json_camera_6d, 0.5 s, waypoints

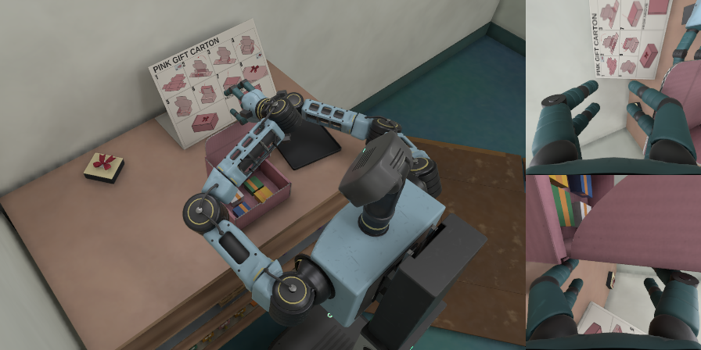R -61 -86 1528, -74 63 -24, -14 -49 -86, 92, tips 19 -54 131, 19 54 131, -19 54 131, -19 -54 131. L -74 -209 1345, -57 -30 76, 26 82 51, 39, tips 18 28 131, 19 -28 131, -19 -28 131, -19 28 131. Base. Camera 2072, 2 -61 -79
{"right": {"position": [-0.061, -0.086, 1.528], "rotation": [0.664, 0.600, -0.447, -0.139, -0.488, -0.862], "gripper": 0.092, "thumb": [0.019, -0.054, 0.131], "index": [0.019, 0.054, 0.131], "middle": [-0.019, 0.054, 0.131], "ring": [-0.019, -0.054, 0.131]}, "left": {"position": [-0.074, -0.209, 1.345], "rotation": [0.777, -0.492, 0.393, 0.260, 0.819, 0.511], "gripper": 0.039, "thumb": [0.018, 0.028, 0.131], "index": [0.019, -0.028, 0.131], "middle": [-0.019, -0.028, 0.131], "ring": [-0.019, 0.028, 0.131]}, "base": [0.000, 0.000, 0.000]}

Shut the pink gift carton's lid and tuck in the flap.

{"right": {"position": [-0.059, -0.085, 1.526], "rotation": [0.673, 0.609, -0.420, -0.129, -0.462, -0.878], "gripper": 0.092, "thumb": [0.019, -0.055, 0.131], "index": [0.019, 0.054, 0.131], "middle": [-0.019, 0.055, 0.131], "ring": [-0.019, -0.055, 0.131]}, "left": {"position": [-0.066, -0.188, 1.349], "rotation": [0.774, -0.494, 0.397, 0.259, 0.818, 0.513], "gripper": 0.040, "thumb": [0.018, 0.028, 0.131], "index": [0.019, -0.028, 0.131], "middle": [-0.019, -0.028, 0.132], "ring": [-0.019, 0.028, 0.131]}, "base": [0.000, 0.000, 0.000]}
